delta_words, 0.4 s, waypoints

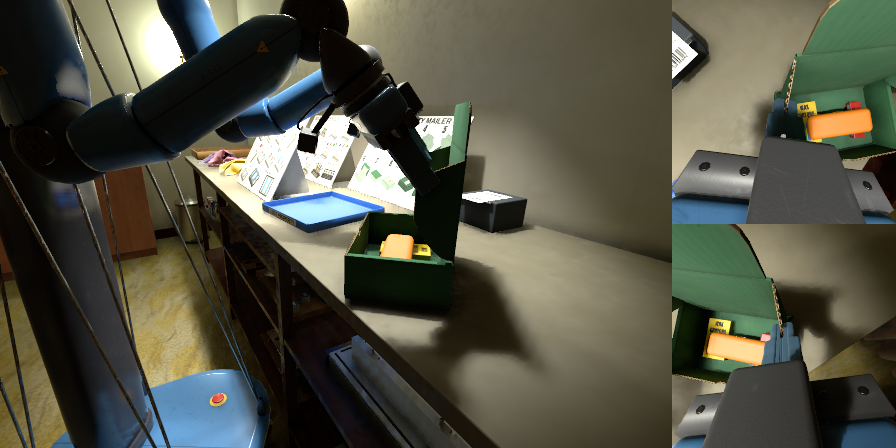R 114 82 420, 62 79 5, 8 0 -100, 2. L 173 84 659, 53 79 -32, -52 0 -85, 2. Base. Camera 272, 0 32 95, 100 0 0

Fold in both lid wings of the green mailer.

R down 1 away 20 cw 21 tipright 1 close 2 L left 9 down 1 near 16 ccw 21 tipright 1 close 2 B500500500
